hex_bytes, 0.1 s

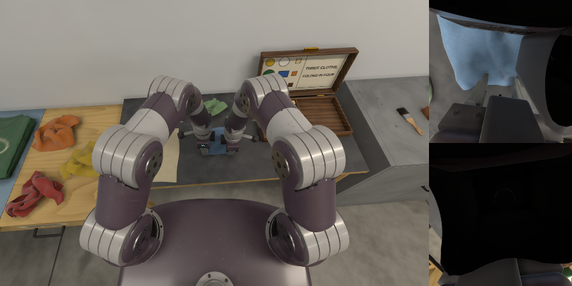R 69 809 432, -2 100 8, -3 -9 100, 32. L -41 809 444, 3 100 5, -3 5 -100, 52. Base. Head 0 60. Camera 830, 0 87 50, 100 0 0

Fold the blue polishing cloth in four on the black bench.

8007F48138137F37F8AD08007FB8107F0800800719800800800800800
